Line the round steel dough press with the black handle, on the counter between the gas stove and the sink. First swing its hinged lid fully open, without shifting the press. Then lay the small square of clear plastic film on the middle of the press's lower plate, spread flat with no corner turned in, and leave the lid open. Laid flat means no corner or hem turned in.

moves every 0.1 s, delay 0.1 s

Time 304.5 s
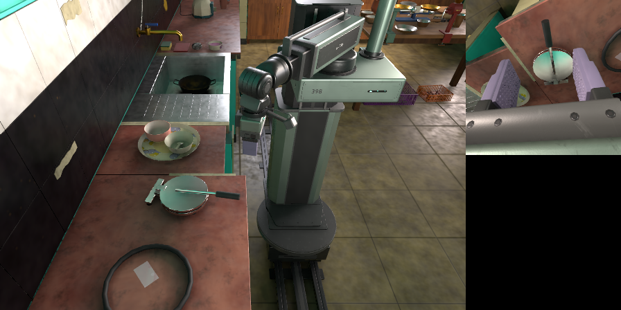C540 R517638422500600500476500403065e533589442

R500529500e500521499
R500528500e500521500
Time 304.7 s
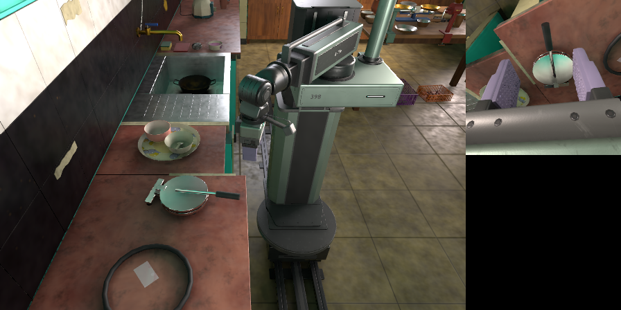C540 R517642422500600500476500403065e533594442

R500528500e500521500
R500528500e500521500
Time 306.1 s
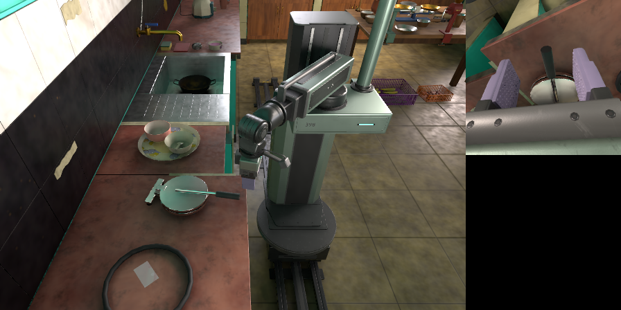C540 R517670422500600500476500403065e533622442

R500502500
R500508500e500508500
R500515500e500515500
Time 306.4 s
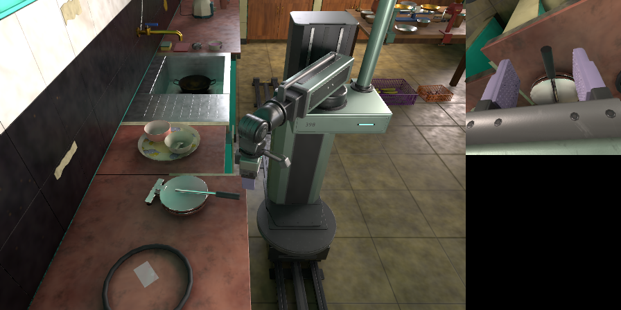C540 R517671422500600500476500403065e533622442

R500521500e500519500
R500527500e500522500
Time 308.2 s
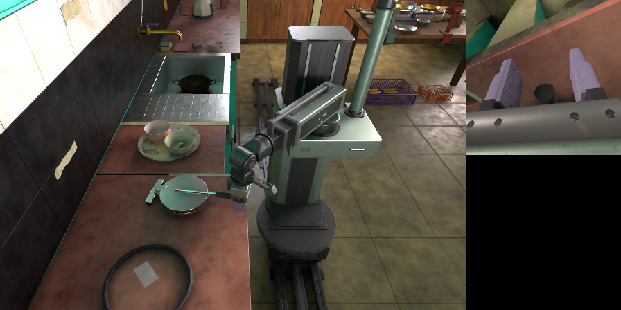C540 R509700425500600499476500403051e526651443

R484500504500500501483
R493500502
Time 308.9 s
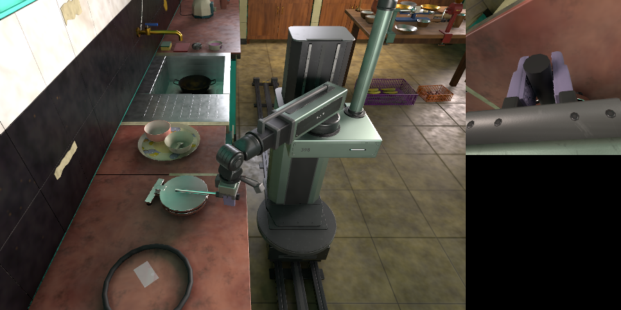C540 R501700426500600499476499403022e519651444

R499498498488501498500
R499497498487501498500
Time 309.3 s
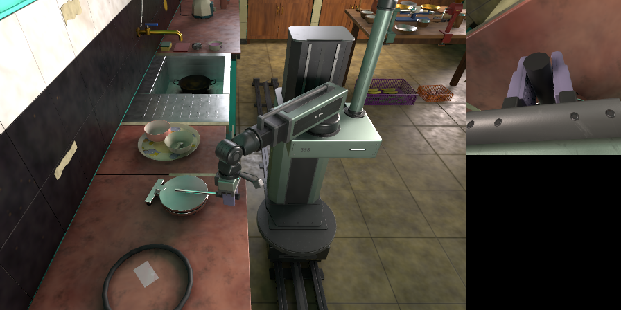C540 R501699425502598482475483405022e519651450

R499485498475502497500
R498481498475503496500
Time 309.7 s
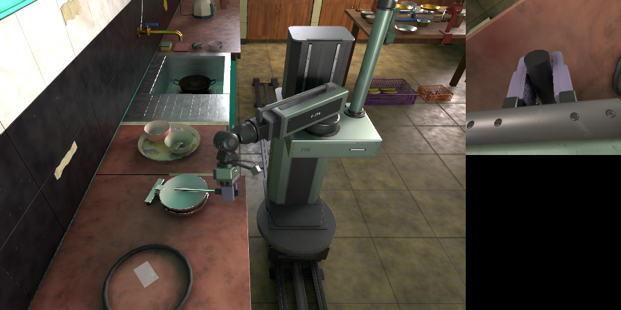C540 R500693424506586450472453416022e518651462

R494472501476505494500
R492470502476506493500
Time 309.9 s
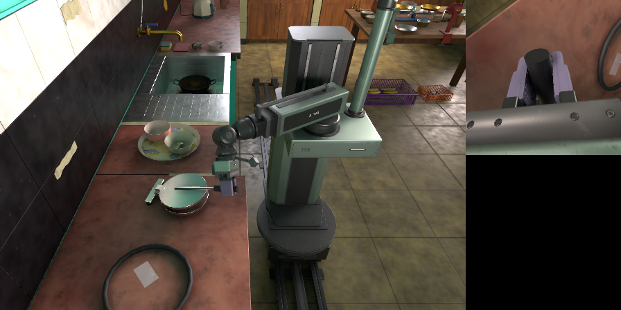C540 R499688424508575435468440427022e517651468

R490468503477507491500
R488466504477507489500
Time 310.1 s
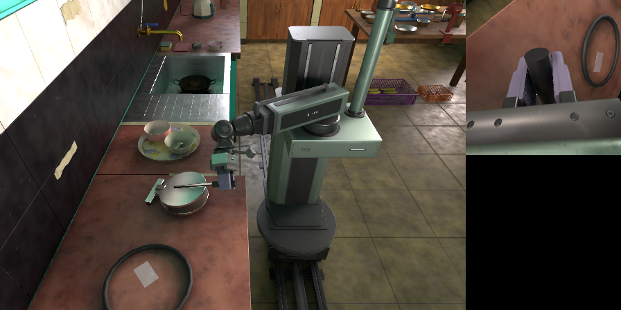C540 R498682424509562422463430439022e516651473

R485465505478506488500
R483465506479506486510
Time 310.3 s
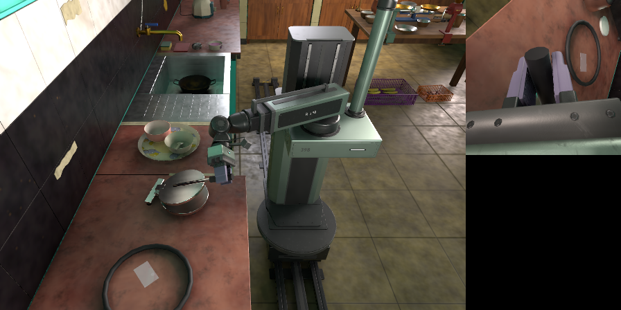C540 R496676424510551415457425450022e513651477

R480464507479505485505
R477464508480505484500
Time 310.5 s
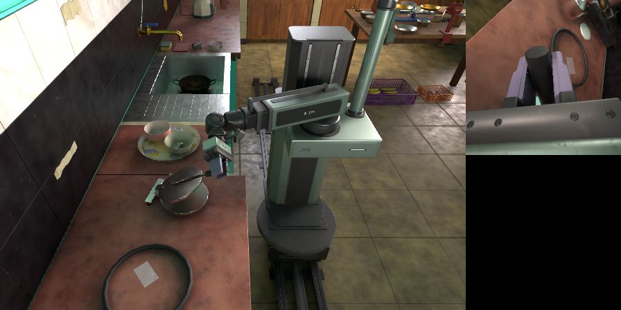C540 R493669425511536407449422463022e510651480

R473465509481504483500
R471465508481503482500
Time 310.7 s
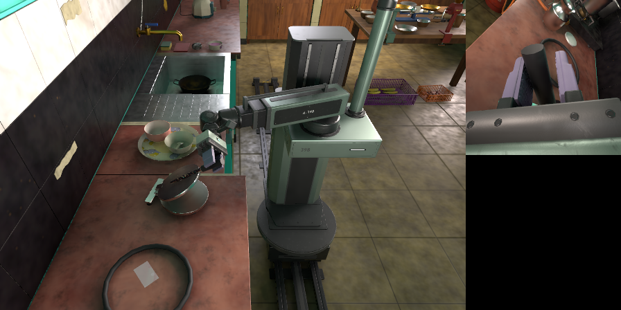C540 R487659427511517402437425480027e505651482

R468466508482504482500
R466468508482507483500
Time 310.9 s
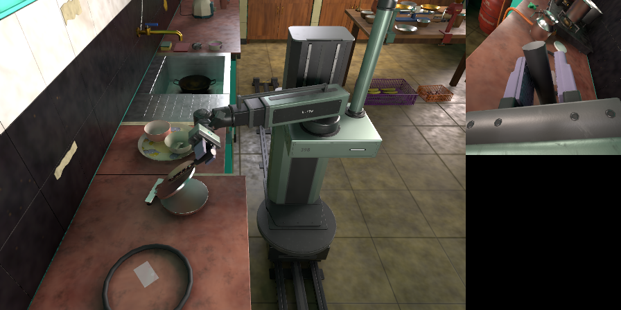C540 R480652429510502401427432491027e499651484

R463472509484510483500
R462475509485513484500
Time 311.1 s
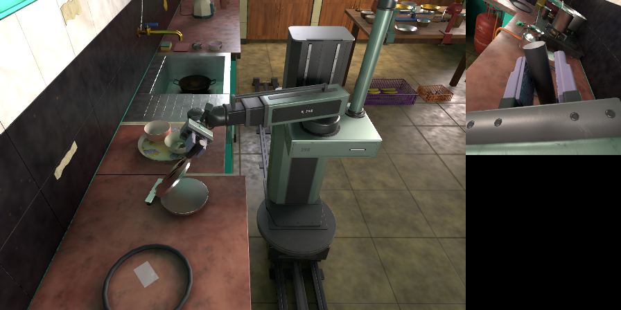C540 R473645431505488401419442503027e495651485

R462478509486515485500
R462482509486516485500
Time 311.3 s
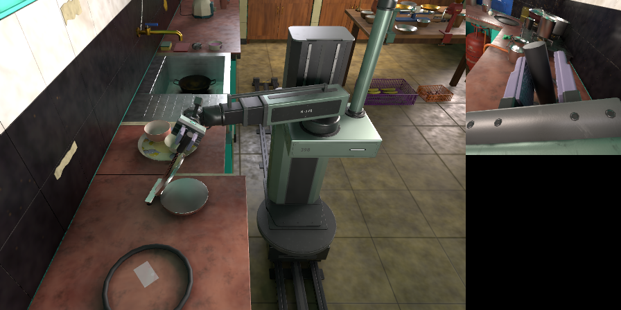C540 R467642432497480402414450513027e492651486

R461485510487516485500
R460488510487517485500
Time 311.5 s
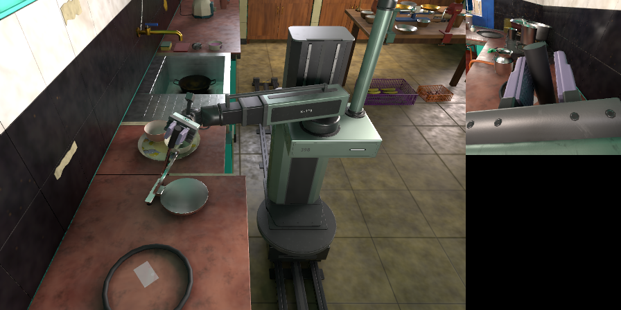C540 R456636435480469407411465531027e490651486

R458491511487517485500
R457494511488517485500
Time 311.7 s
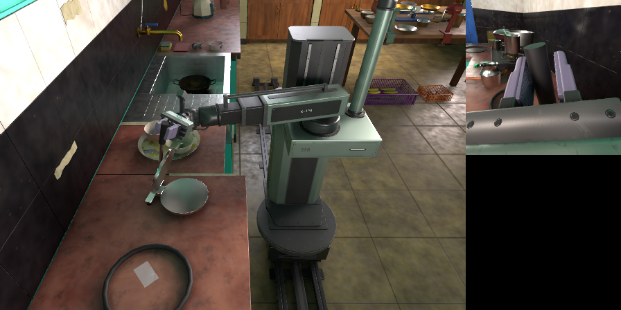C540 R450634437469465412412475541027e489651485

R454498512489517485500
R453501512489516485500
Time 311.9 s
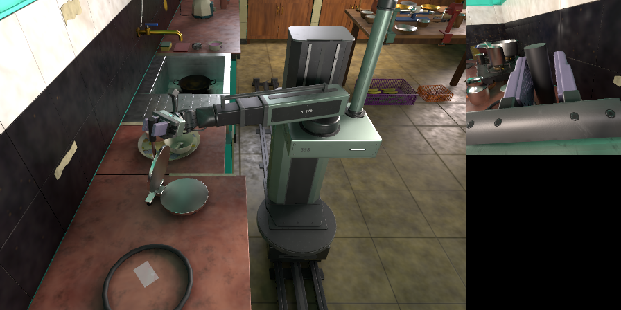C540 R438632440451461422418493556027e486651484

R456505511490512485500
R461507510492508486500
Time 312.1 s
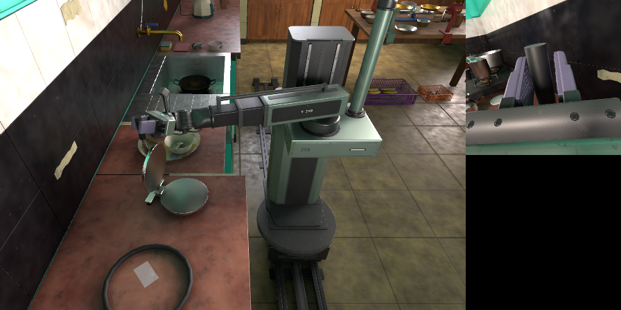C540 R427633442438462432425506565027e482651482

R469508508494505489500
R476508506496503491500
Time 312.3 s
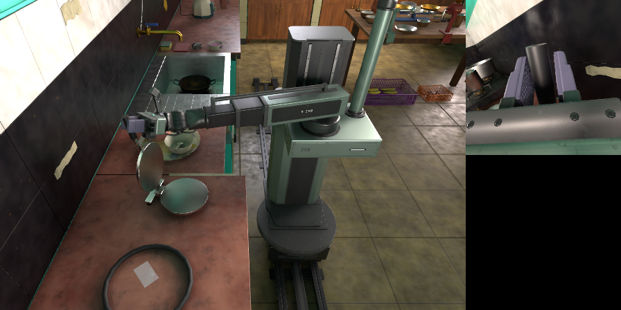C540 R419634445430465438430518569027e477651481

R484506504498501493500
R491503502499500495500
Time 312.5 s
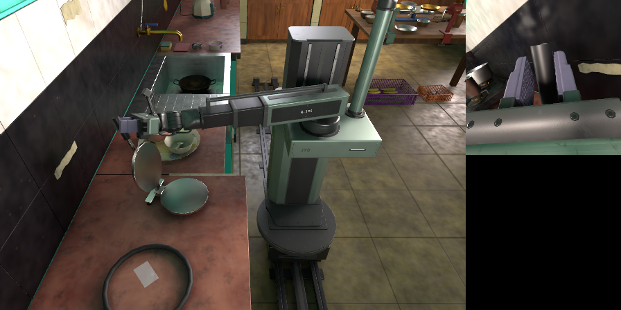C540 R413636446426468441433525570027e473652481

R496501501
hold
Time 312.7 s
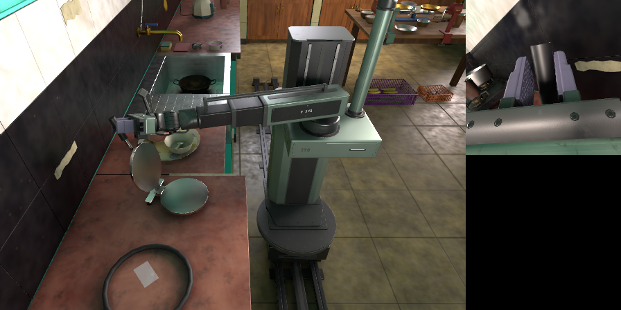C540 R411637447425470441434528570027e472651481

hold
hold
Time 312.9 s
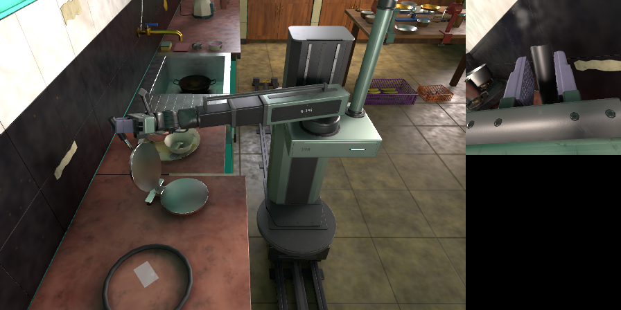C540 R410637447425470441434528570027e471651481

R501500499500500500513
hold
R500500500
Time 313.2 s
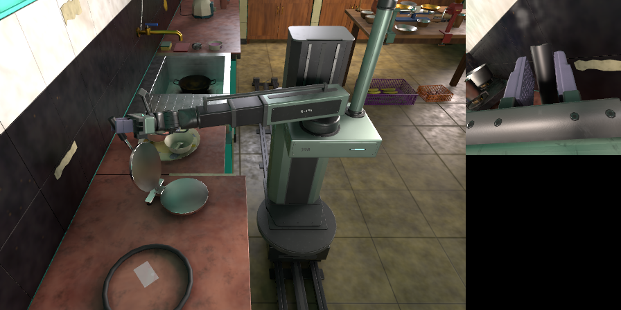C540 R411637447425470441434528570027e472651481

hold
hold
hold
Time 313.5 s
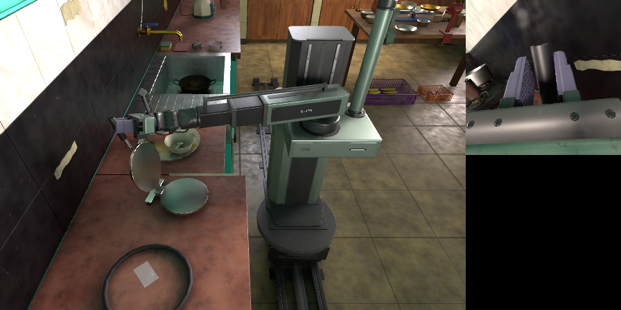C540 R411637447425470441434528570027e472651481

hold
hold
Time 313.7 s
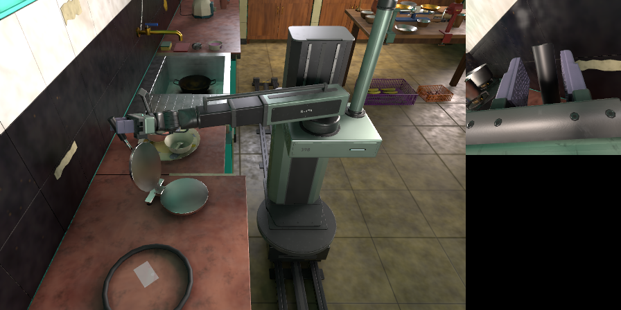C540 R411637447425470441434528570040e472651481

R502500501
R505500504
R512500508501501501500
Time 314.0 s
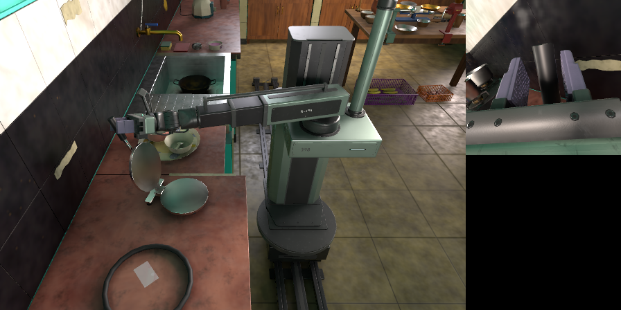C540 R411637447425470441434528570040e472651481

R520501511502501502500
R530502507508500505500
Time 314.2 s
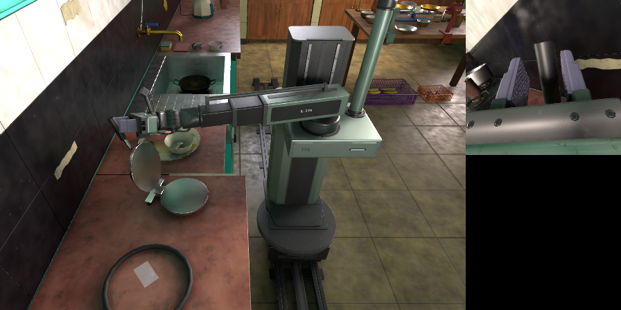C540 R413637449425470441434528570040e474651483

R540505498516497510500
R545507487521495512500
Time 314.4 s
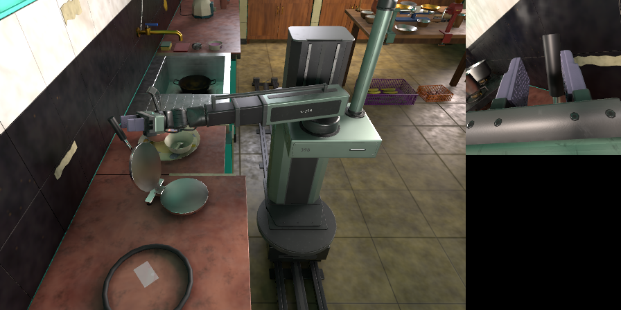C540 R420637450426471440434521572040e480652485

R546509477522493513500
R541511466521490513500
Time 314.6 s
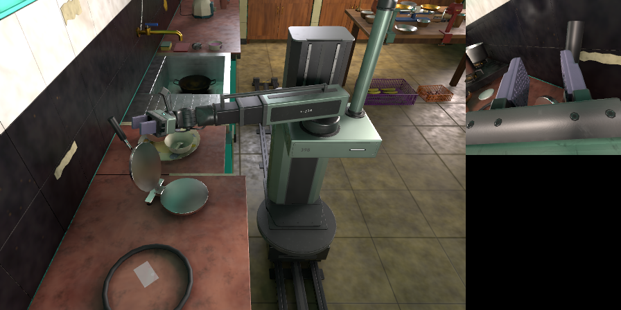C540 R430639448430474433430504571040e488651486

R532513457520488513500
R524515450520487514500
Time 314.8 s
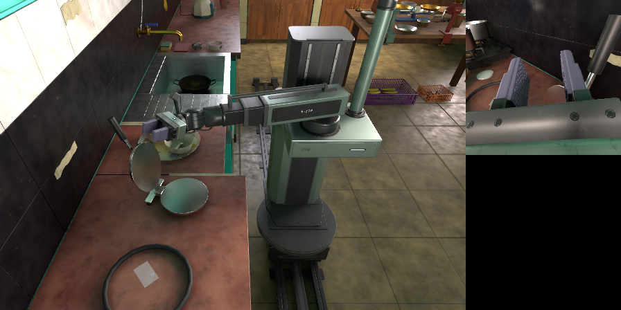C540 R439641441438479425426485566040e494651484

R520516449520486514500
R518518451519485514500
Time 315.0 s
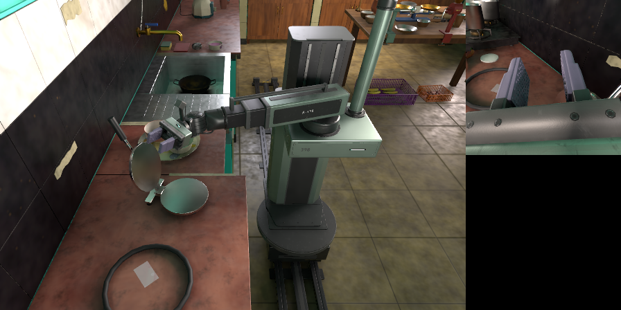C540 R445644430447485417423468555040e494651479

R516520453519485515500
R515522455519485516490
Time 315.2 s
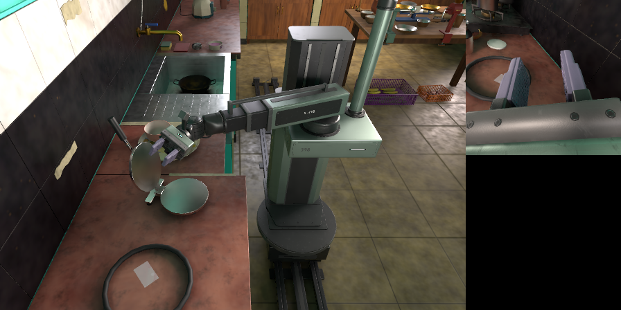C540 R449647419458492410422453541040e493651472

R515523457519485516500
R513524459519485515500
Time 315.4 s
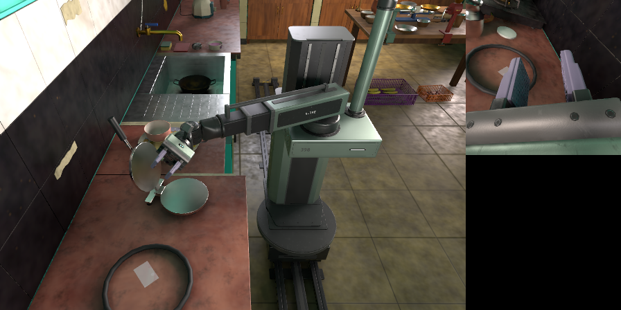C540 R451651412465499406424442529040e491651466

R511525463519484515500
R510526466519484516500
